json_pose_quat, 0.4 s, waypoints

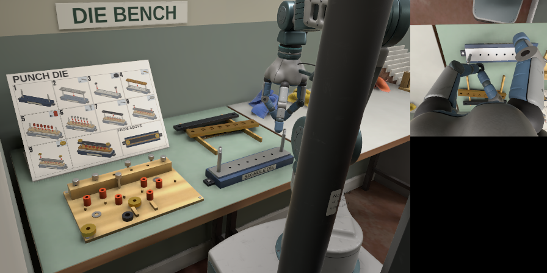R 424 -144 155, -1 1 -100, 59 80 1, 3, tips 0 -12 157, 97 0 155, 0 10 158, -98 0 155. Base. Camera -296 411 514, 81 -37 -44, -40 -92 4
{"arm": {"position": [0.424, -0.144, 0.155], "rotation": [0.005, -0.313, -0.950, -0.006], "gripper": 0.003, "thumb": [0.000, -0.012, 0.157], "index": [0.097, 0.000, 0.155], "middle": [0.000, 0.010, 0.158], "ring": [-0.098, 0.000, 0.155]}, "base": [0.000, 0.000, 0.000]}

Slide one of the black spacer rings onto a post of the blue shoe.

{"arm": {"position": [0.429, -0.175, 0.137], "rotation": [0.003, -0.309, -0.951, -0.001], "gripper": 0.000, "thumb": [0.000, 0.001, 0.150], "middle": [0.000, -0.010, 0.145]}}
